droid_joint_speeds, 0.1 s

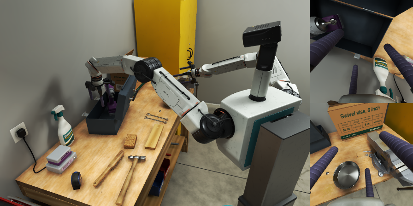R joints 114 34 50 86 4 11 66, 874 -105 217, 81 47 -34, 57 -54 62, 116. L joints 130 20 -22 49 38 -83 77, 744 552 236, 18 -5 -98, -98 9 -19, 113. Torso joints 772. Camera -500 734 873, 80 -36 -49, -43 -90 -3

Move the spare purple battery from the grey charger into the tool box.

[0.00, 0.00, 0.00, 0.01, 0.00, 0.00, 0.00, 0.00, -0.10, 0.12, -0.09, -0.13, -0.22, -0.40, -0.36, 0.00, -0.001]
